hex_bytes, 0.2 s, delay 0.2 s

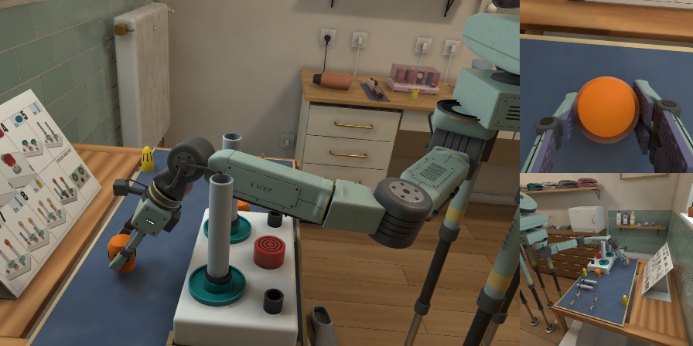R -225 534 668, -54 84 -2, -4 0 100, 50. Base. Camera 603, 3 46 89, 100 -8 0

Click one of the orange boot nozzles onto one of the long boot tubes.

90780A5DE81D8037BDAB0800800800
